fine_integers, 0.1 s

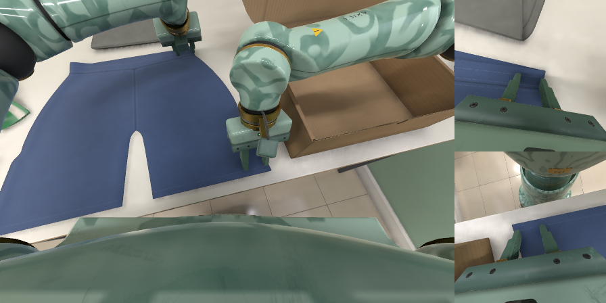R 327 -66 19, -37 -9 -92, -24 97 0, 39. L 711 139 20, 46 11 -88, 24 -97 0, 39. Base. Head 0 69. Camera 220 0 362, 36 0 -93, 0 -100 0
32750,-6634,1882,3311,-27324,670,3905,71109,13907,1983,-29677,-3578,-7536,3907,0,0,0,-2,12002

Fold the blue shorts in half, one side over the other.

32708,-6632,1583,3311,-27329,670,3905,71068,13908,1655,-29681,-3579,-7535,3905,0,-2,0,-2,11988
